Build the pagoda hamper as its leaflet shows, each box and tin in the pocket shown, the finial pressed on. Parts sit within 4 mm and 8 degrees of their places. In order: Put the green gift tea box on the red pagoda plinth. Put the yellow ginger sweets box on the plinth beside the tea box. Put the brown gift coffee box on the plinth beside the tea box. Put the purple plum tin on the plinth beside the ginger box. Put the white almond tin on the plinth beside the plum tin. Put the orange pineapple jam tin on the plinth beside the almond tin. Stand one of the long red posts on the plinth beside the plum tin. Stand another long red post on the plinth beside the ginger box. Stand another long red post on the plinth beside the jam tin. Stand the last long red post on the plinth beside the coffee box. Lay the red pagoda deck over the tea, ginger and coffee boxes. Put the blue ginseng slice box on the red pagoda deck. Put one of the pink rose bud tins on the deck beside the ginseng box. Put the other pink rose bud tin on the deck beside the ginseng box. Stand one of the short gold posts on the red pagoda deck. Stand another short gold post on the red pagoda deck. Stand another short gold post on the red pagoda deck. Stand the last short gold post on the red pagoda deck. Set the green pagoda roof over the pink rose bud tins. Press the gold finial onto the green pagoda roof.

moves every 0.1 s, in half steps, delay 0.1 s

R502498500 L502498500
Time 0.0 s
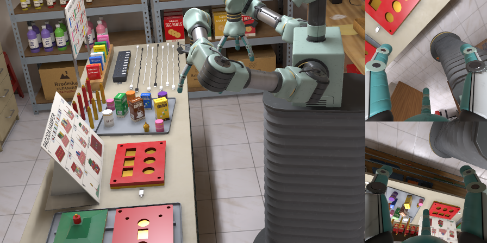C529 R537706752500600500479500402142t500418647i571541647m429541647e555672814 L499701672500600500520500598142t500582647i571459647m429459647e511660606

B502499505
B506498518
B512497535
B517495550
B521494561
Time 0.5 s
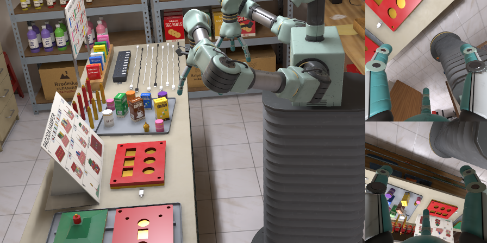C529 R530706748500600500486500401142t500418647i571541647m429541647e547672813 L498700667500600500514500599142t500582647i571459647m429459647e513660603

B523494568
B524494570
B523494566
B519495557
B514496543
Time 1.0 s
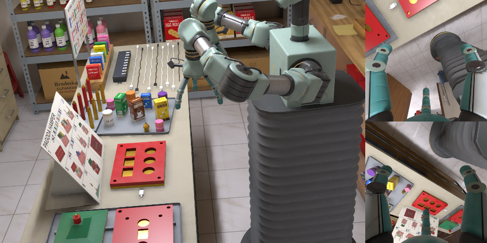C529 R507706732501600500510500400142t500418647i571541647m429541647e509672799 L495701646500600500490500599142t500582647i571459647m429459647e525661587

R508496500 L508496500 B509498527
B504498513
B504497514
B508494528
B513490545
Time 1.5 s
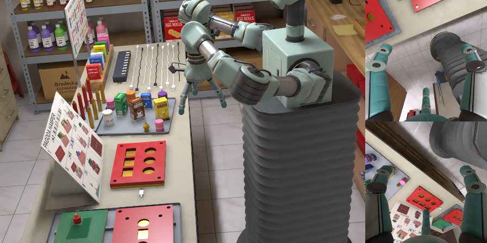C529 R501706725500600500518500402142t500418647i571541647m429541647e495672791 L497700638500600500481500598142t500582647i571459647m429459647e532660581

B516487558
B519486567
B520486571
B520486569
B517488561
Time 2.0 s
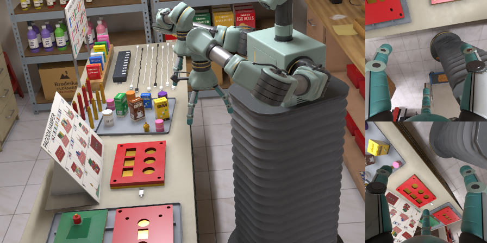C529 R486707709501600500540500408142t500418647i571541647m429541647e468672773 L501701622501600500460500592142t500582647i571459647m429459647e548661576

B513490549
B509493533
B504497516
hold
hold
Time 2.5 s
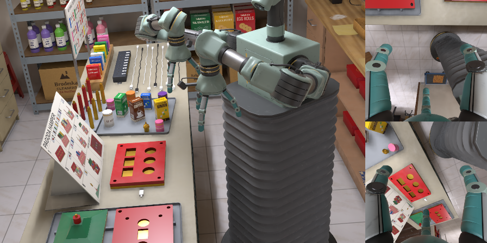C529 R480706698501600500551500414142t500418647i571541647m429541647e451672756 L506701614500600500448500586142t500582647i571459647m429459647e560660573

hold
hold
hold
R487502517t500507500i494496500m506496500
R474506535500498500500t500512500i490494500m510494500
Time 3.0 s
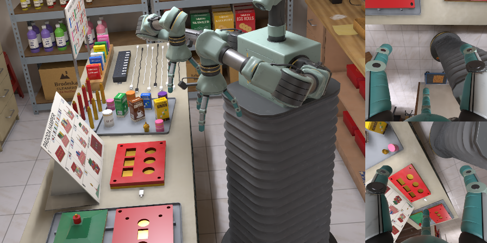C529 R480706698500600500551500414142t500418647i570541647m430541647e451672756 L506701614500600500449500586142t500582647i571459647m429459647e560660573

R449518562t500511500i490495500m510495500
R430532583500496500500t500509499i491495499m509495499 L504496504
R413546600500494500500t500506500i491495500m509495500
R405552608500492502500t500505500i491494500m509494500
R403554611500492502500t500505500i490494500m510494500
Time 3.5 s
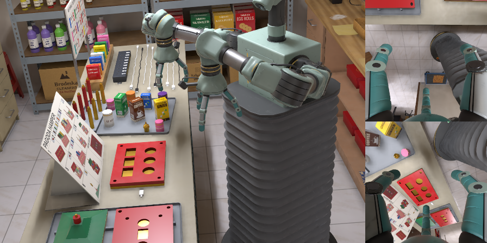C529 R465713714501600500554499416112t500435647i554532647m446532647e455676777 L506701614500600500449500586142t500582647i571459647m429459647e560660573

R403552611500492502500t500507500i490494500m510494500
R403552611500492502500t500508500i490494500m510494500
R401552611502490502500t500508500i490494500m510494500
R401554611502490502500t500508500i490494500m510494500
R401554609502490502500t500508500i491495500m509495500
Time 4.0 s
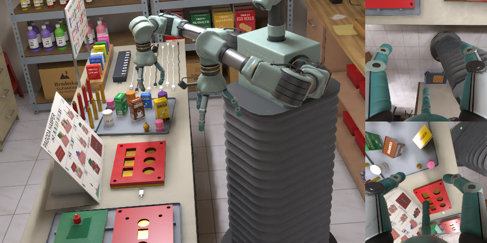C529 R443726739501600500559499420081t500446647i540523647m460523647e468684801 L506700614500600500449500586142t500582647i571459647m429459647e560660573

R401554609500492502500t500508500i495498500m505498500
R401552609500492502500t500511500i496498500m504498500
R401552609502492502500t500508500i499499500m501499500
R403550607502492502500t500507499i488493497m512493497
R412548596t500503500i499500500m501500500
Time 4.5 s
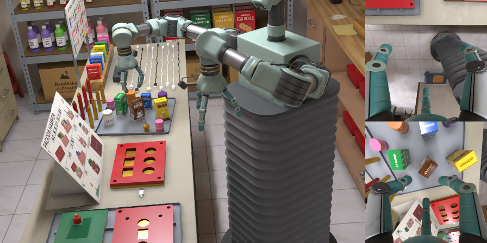C529 R420739765501600500565499424061t500459647i532518647m468519647e474689808 L506701614500600500449500586142t500582647i571459647m429459647e560661573

R426546582500496504500t500508498i492495497m508495497
R448544552t500502500i505503501m495503501
R471542527
R490528506
hold
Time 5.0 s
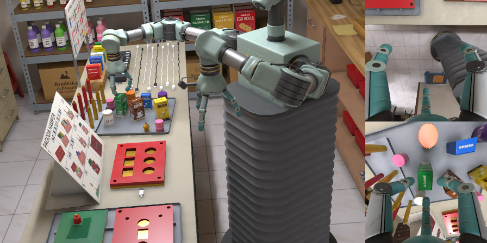C529 R407750779501600500567499425055t500464646i530518646m470518646e472692806 L506701614500600500449500586142t500582647i571459647m429459647e560661573

hold
hold
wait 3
R504494498
R506492498
hold
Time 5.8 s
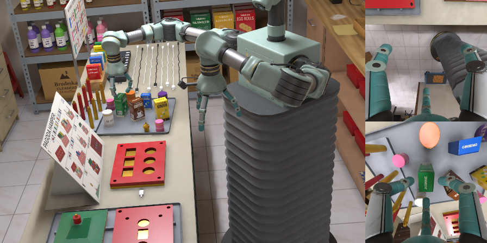C529 R406751779500600500567500425057t500464646i532518647m468518647e472692806 L506701614500600500449500586142t500582647i571459647m429459647e560661573

hold
hold
R502514498500498500500
R502532496
R502546496
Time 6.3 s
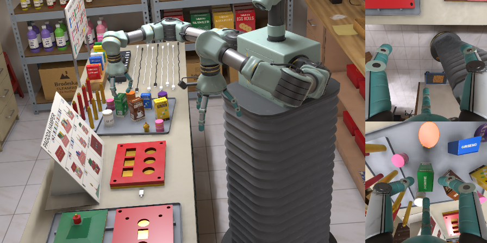C529 R407752779500600500567500426057t500463646i532518647m468518647e472692807 L506701614500600500449500586142t500582647i571459647m429459647e560660573

R502546498
R502538500500500500500
R504528500
hold
hold
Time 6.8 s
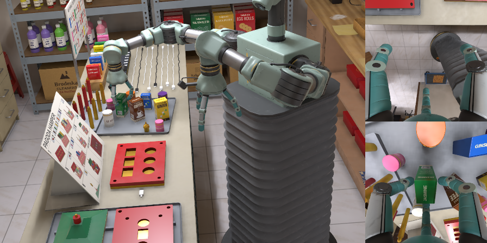C529 R406761779500600500567500426057t500463646i532518647m468518647e472695806 L506701614500600500449500586142t500582647i571459647m429459647e560661573

hold
R502496500t500503500i496498500m504498500
Rt500504500
Rt500504500i496497500m504497500
Rt500504500i496497500m504497500
Rt500504500i496497500m504497500
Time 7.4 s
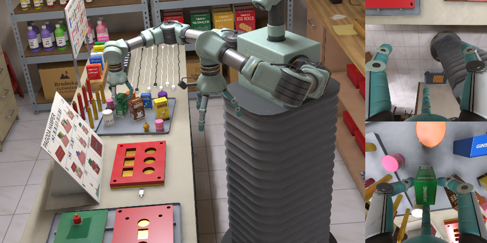C529 R406762779500600500567500426049t500467646i528516647m472516647e472695806 L506701614500600500449500586142t500582647i571459647m429459647e560661573

Rt500504500i496498500m504498500
Rt500499500i499500500m501500500
Rt500504499i493496498m507496498
Rt500510497i487492495m513493495
Rt500514495i484490492m516491492
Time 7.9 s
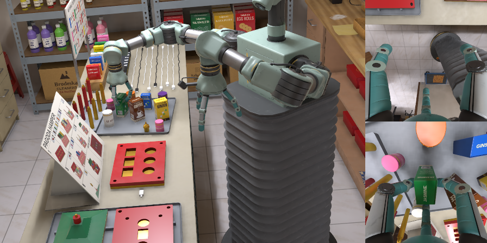C529 R406762779500600500567500426041t500470646i524514647m476514646e472695806 L506701614500600500449500586142t500582647i571459647m429459647e560661573

R504494500m514492494
R504478500i486490493m511493495
R504458498
R502426492i487489494e494474492 Le496500502
R501406480
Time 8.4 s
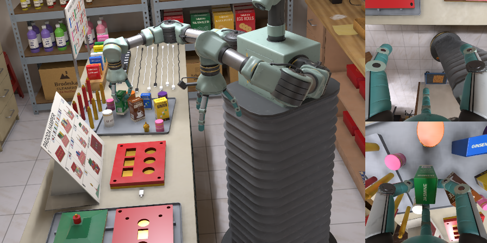C529 R406758779500600500567500426037t500471646i522514646m479512645e472695806 L506701614500600500449500586142t500582647i571459647m429459647e560661573

R500400454500498500500
R500414422500494500500
R497444388502492500500i488488494m510494496
R494472364502490500500
R495494350500488500500
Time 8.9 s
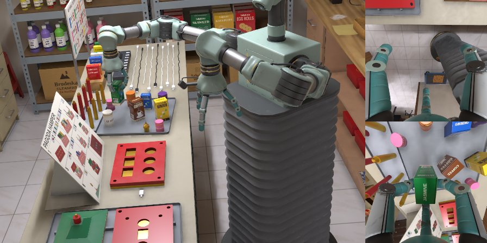C529 R406740763500600500570500428037t500471646i523514646m479512645e467688801 L506700614500600500449500586142t500582647i571459647m429459647e560660573

R499504346500488500500
R507508346500486500500
R513508345500486500500
R523510347498484500500i488487493
R529508349498486500500
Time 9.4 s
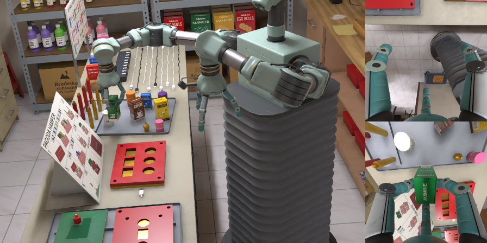C529 R405742729500600501577500436037t500471646i523513646m479512645e456688781 L506701614500600500449500586142t500582647i571459647m429459647e560660573

R539508350498486500500
R547508352500486500500
R555508355500486500500t500513495m508494497
R558508359500486500500
R558508365498488500500
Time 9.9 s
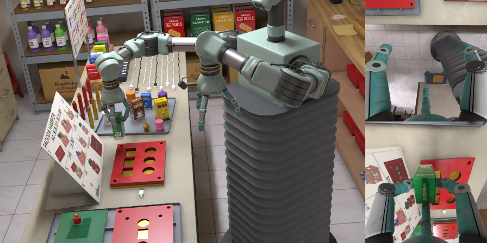C529 R415745695501600501583500445037t500471646i524513646m479511645e449689759 L506701614500600500449500586142t500582647i571459647m429459647e560660573

R554508375498492500500
R544518404498494500500
R531528435
R517540467
R507544488
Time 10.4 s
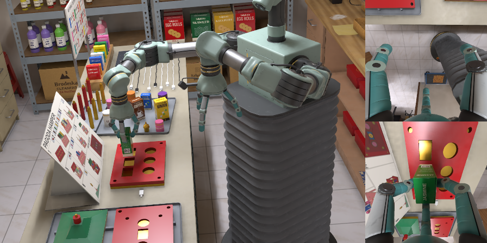C529 R424749671500600500586500450037t500471646i524513646m479511645e448692739 L506701614500600500449500586142t500582647i571459647m429459647e560660573

R504532500t500514495i488487493m507495497
R502514502
hold
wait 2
Rt500513495i488486493m506495497
R502498504
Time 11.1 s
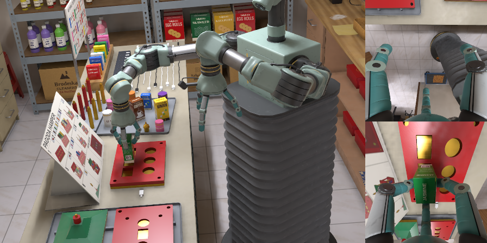C529 R425755670501600500586499450037t500471646i524512646m479511645e448696737 L506701614500600500449500586142t500582647i571459647m429459647e560660573

R500498506
hold
Rm505495498
hold
hold
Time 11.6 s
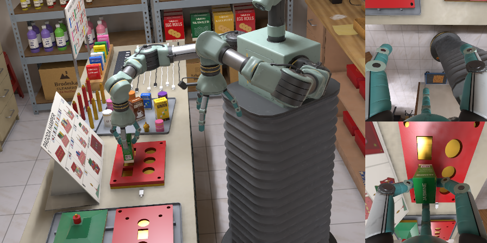C529 R424755671501600500586499450037t500471646i524512646m479511645e448696738 L506701614500600500449500586142t500582647i571459647m429459647e560660573

R500498500500502502500
R496498498500506502500
R496500498
R498500500
R502502502m504495498
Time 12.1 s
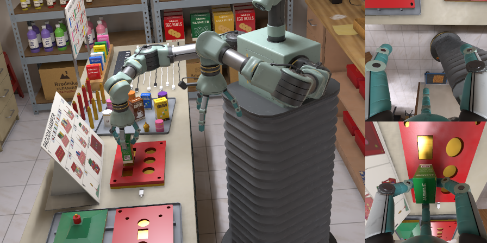C529 R423755671500600500585500447037t500471646i524512646m479511645e448696737 L506701614500600500449500586142t500582647i571459647m429459647e560660573

R502502502
R502510502
R502516502
R502522500
R502522502
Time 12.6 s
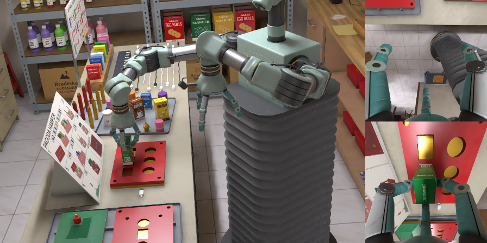C529 R423757670500600500585500448037t500471646i523512646m479511645e448698737 L506701614500600500449500586142t500582647i571459647m429459647e560660573

R502522504
hold
hold
Rt501513495m504498499
hold
R502504506
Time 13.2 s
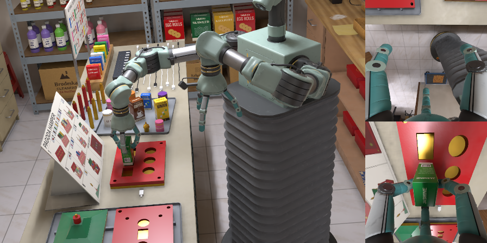C529 R423759670499600500585500448036t500471645i522513645m478509645e448699737 L506701614500600500449500586142t500582647i571459647m429459647e560660573

R502492506
R502480506
R502480504
R502484502t501513495m504499498
hold
hold
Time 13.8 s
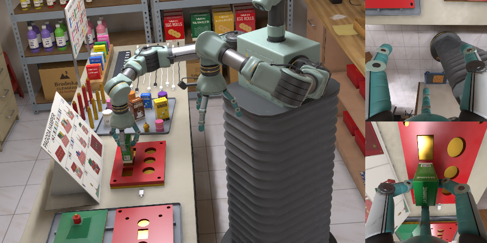C529 R423757671500600500585500447036t500471645i523513646m479510645e448697737 L506701614500600500449500586142t500582647i571459647m429459647e560660573

hold
R504498496500496500500
R506500492500492500500
R506500492500492500500
R506502496
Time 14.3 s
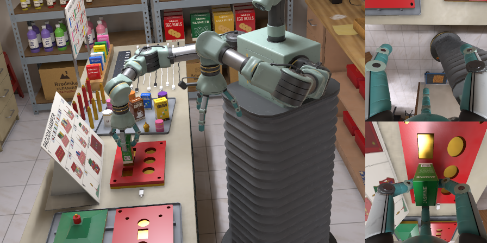C529 R424757670500600500587500450036t500471645i523513646m479510645e448697736 L506701614500600500449500586142t500582647i571459647m429459647e560660573

R504502500
R504504502
R502508502i489485493m504499499
R502516502
R502520502
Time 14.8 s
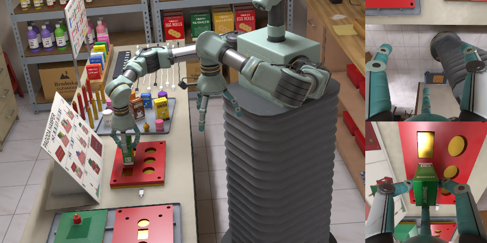C529 R424759669500600500587500451036t500471645i523513646m479510645e448698736 L506701614500600500449500586142t500582647i571459647m429459647e560660573

R502522502
R502520504
hold
hold
hold
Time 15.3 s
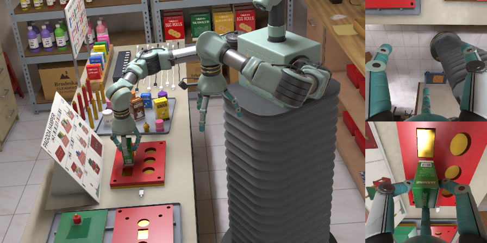C529 R424761668500600500587500451036t500472645i522514645m479511645e448700735 L506701614500600500448500586142t500582647i571459647m429459647e560660573

R502496506
R502484506
R502474506
R502470504
R502476502
hold
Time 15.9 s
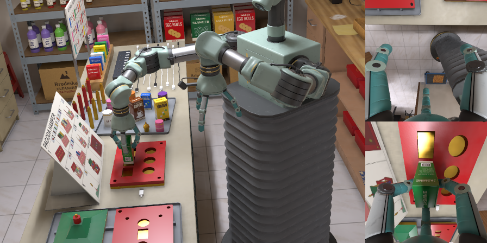C529 R424758669500600500587500451036t500472645i523513645m480511645e448698736 L506701614500600500449500586142t500582647i571459647m429459647e560660573

hold
hold
R502496504490500500500
R502496506484500503500
R502496508484500503500
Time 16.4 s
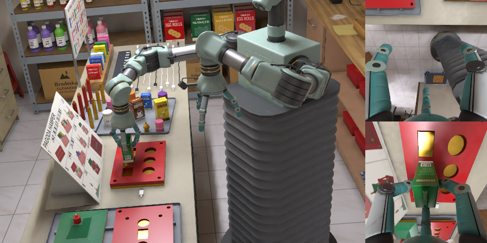C529 R424757669500600497587499451036t500472645i523513645m480511645e448697737 L506701614500600500449500586142t500582647i571459647m429459647e560660573

hold
hold
hold
hold
hold
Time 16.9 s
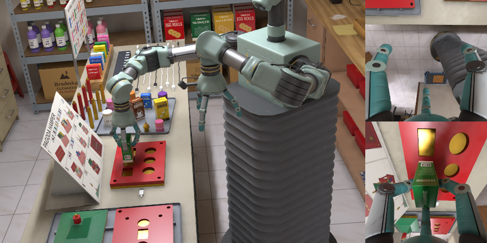C529 R424757670499600492587497451036t500472645i523513645m480511645e448699741 L506701614500600500449500586142t500582647i571459647m429459647e560660573

hold
hold
R502498502
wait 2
R502500502
R502502502
R502504502
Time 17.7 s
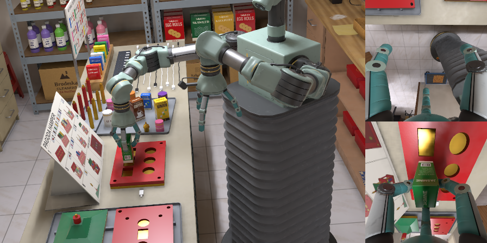C529 R424757670499600492587497451036t500472645i523513645m480511645e448700741 L506701614500600500449500586142t500582647i571459647m429459647e560660573

R502506502
R502512502
R502516502
R502520500
R502520500
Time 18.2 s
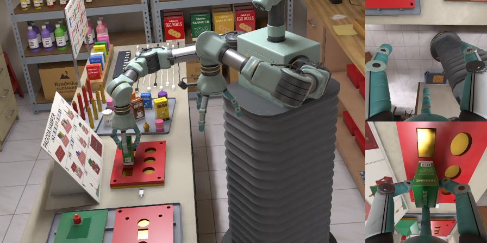C529 R424760670499600492587497451036t500472645i523513645m480511645e448701741 L506701614500600500449500586142t500582647i571459647m429459647e560660573

hold
hold
R502512506
hold
hold
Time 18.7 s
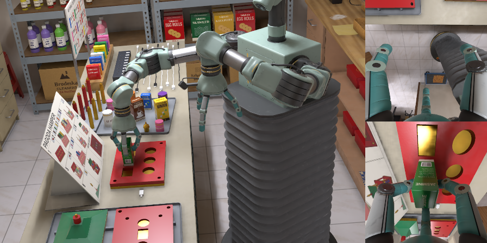C529 R424761669498600492587498451036t500472645i522514645m479511646e448702741 L506701614500600500448500586142t500582647i571459647m429459647e560660573

R502500508
R502488508
R502480508
R502476504t501512496m505499498
R502478502
hold
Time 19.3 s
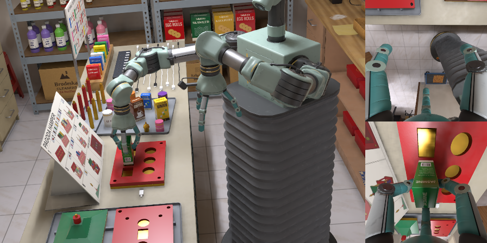C529 R424759670499600492587497451036t500471645i523513645m480511645e448701741 L506701614500600500449500586142t500582647i571459647m429459647e560660573

hold
hold
hold
R502498500496500500500
R504498500494502498500
R504498502492504498500t501513496m503498500
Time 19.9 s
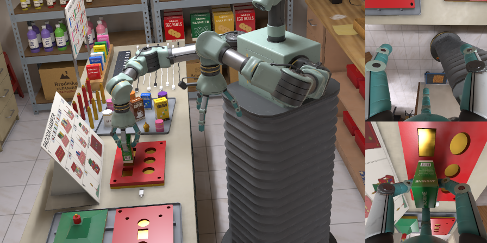C529 R424758670499600491587497451036t500471645i523513645m480511645e448700742 L506701614500600500449500586142t500582647i571459647m429459647e560660573

R502496502490504498500
R502496500490502500500
R502496500490502500500
R502498500
hold
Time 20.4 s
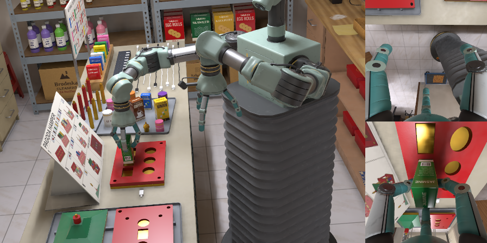C529 R424758669499599484586493450036t500471646i523513645m480511646e448702745 L506701614500600500449500586142t500582647i571459647m429459647e560660573

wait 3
R502498500
R500500498
hold
R502498500500498500500
hold
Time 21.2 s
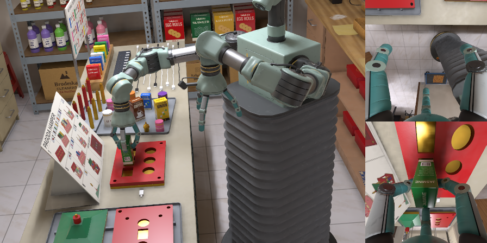C529 R423758669499599483586492449036t500471646i523513645m480511646e448703745 L506701614500600500449500586142t500582647i571459647m429459647e560660573

hold
hold
hold
R502500502t501513495i489486494m503498498
R502502502
R502506502
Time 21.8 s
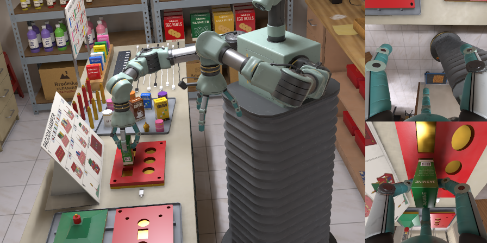C529 R424758669499599483586492450036t500471646i523513646m480511646e448703745 L506701614500600500449500586142t500582647i571459647m429459647e560660573

R502510502
R502514502
R502514502
R502512502
R502510500
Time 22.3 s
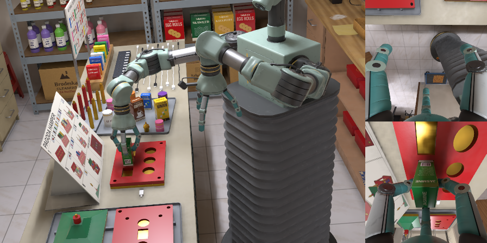C529 R423761669499599483586492450036t500471646i523513646m480511645e448705745 L506701614500600500449500586142t500582647i571459647m429459647e560660573

Rt501513495i488485493
hold
hold
Rt501510497i490491496m502498499
R502494502t500503499i497496499m501499500
Rt500499500i501500500m499500500
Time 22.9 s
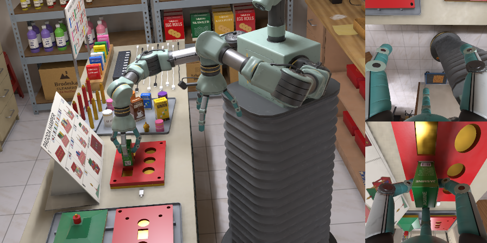C529 R423763669499599483586492450036t500471646i523514646m480511646e449706745 L506701614500600500449500586142t500582647i571459647m429459647e560660573

R502492502t500498500i502500500m498501500
Rt500497500i503501500m497502500
R504488500t500496500i503501500m496503500
R504476500t500494500i506503500m491506500
R504456502
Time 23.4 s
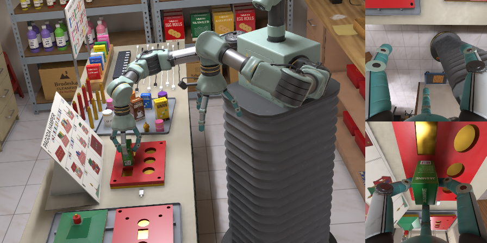C529 R423761669499599483586492450045t500466646i527515646m476513646e448705745 L506701614500600500449500586142t500582647i571459647m429459647e560660573

R504424510t500499500m494504500
R507398520m497502501
R516388543500502500500t500500501
R525400567502504500500i500501500
R534430595504506500500
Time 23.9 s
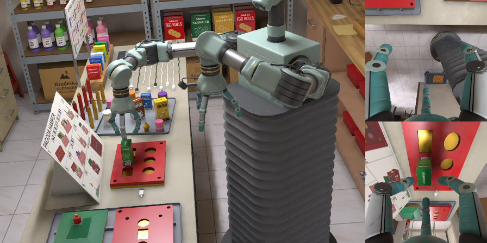C529 R425743674499599483586492450057t500463647i532518646m468518647e448695749 L506701614500600500449500586142t500582647i571459647m429459647e560660573

R539460614506506498500
R544488630508508498500
R546504638508508498500
R548514640510510498500
R548518640510510498500
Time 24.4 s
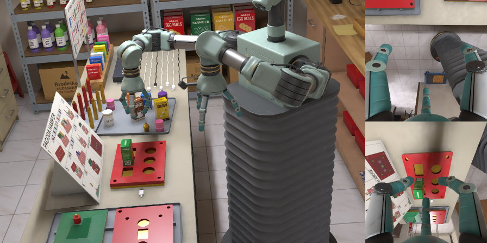C529 R434737701498599488583495444057t500463647i531518646m468518647e452690772 L506701614500600500449500586142t500582647i571459647m429459647e560660573

R548518638510510498500
R548518640510508498500
R548518640510508498500
R548518640510508498500
R548516638508508498500
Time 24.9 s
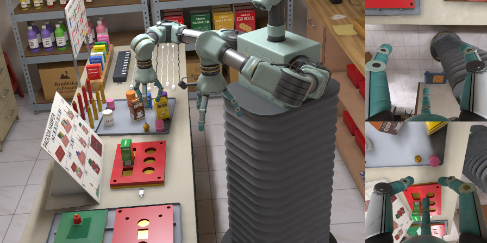C529 R444742733499600495579498438057t500463647i531518646m468518647e466692799 L506701614500600500449500586142t500582647i571459647m429459647e560660573

R548516632508508498500
R543516616506506498500
R534520593506504498500
R523526559
R511532532502502500500
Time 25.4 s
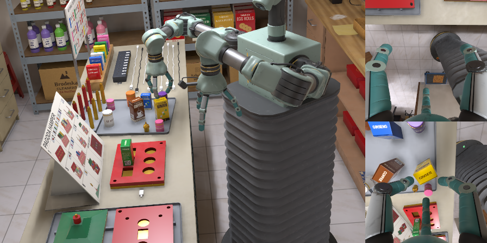C529 R454746760500600499575499434057t500463647i531518646m468518647e488693820 L506700614500600500449500586142t500582647i571459647m429459647e560660573

R507524512
hold
hold
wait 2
R502496498
R502506498
